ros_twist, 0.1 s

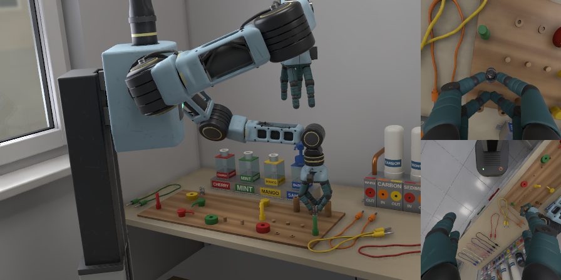R 411 -18 1256, 0 0 -100, 0 100 0, 112, tips 19 -66 131, 19 66 131, -19 66 131, -19 -66 131. L 515 231 872, 1 1 -100, -90 43 0, 14, tips 19 15 130, 19 -15 130, -19 -7 128, -19 5 128. Base. Camera 112 -1282 1482, 6 97 -24, 99 -8 -8

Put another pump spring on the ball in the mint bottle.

right_twist: {linear: {x: 0.000, y: 0.000, z: 0.000}, angular: {x: 0.00, y: 0.00, z: 0.00}}
right_gripper: {position: 0.112}
right_thumb: {thumb_x: 0.000, thumb_y: 0.000, thumb_z: 0.000}
right_index: {index_x: 0.000, index_y: 0.000, index_z: 0.000}
right_middle: {middle_x: 0.000, middle_y: 0.000, middle_z: 0.000}
right_ring: {ring_x: 0.000, ring_y: 0.000, ring_z: 0.000}
left_twist: {linear: {x: -0.081, y: 0.154, z: 0.167}, angular: {x: 0.15, y: -0.08, z: 0.00}}
left_gripper: {position: 0.000}
left_thumb: {thumb_x: 0.000, thumb_y: 0.000, thumb_z: 0.000}
left_index: {index_x: 0.000, index_y: 0.000, index_z: 0.000}
left_middle: {middle_x: 0.000, middle_y: 0.000, middle_z: 0.000}
left_ring: {ring_x: 0.000, ring_y: 0.000, ring_z: 0.000}
cmd_vel: {linear: {x: 0.000, y: 0.000}, angular: {z: 0.00}}
